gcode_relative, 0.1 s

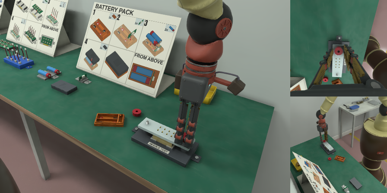R 138 -562 72, 0 0 -100, -73 68 0, 37. Base. Camera -232 -329 452, 80 -25 -55, -27 -96 4

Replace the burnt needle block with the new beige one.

G91 G1 X0.3 Y-0.6 Z-0.2 A0.0 B0.1 C12.2 S24.2
